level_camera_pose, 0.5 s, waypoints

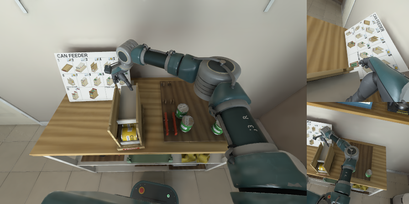R -165 439 460, 12 99 -8, -80 15 58, 96, tips 16 -15 121, 21 109 122, 4 109 124, -13 109 120, -28 107 101. Base. Head 9 52. Camera 1449, 0 79 62, 100 0 0
R459610365512599492420515558096t500500500i500500500m500500500r500500500l500500500 B500500500 E500500

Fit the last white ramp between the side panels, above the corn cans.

R466610364531592475474533591096t500499500l500501499 B500499500
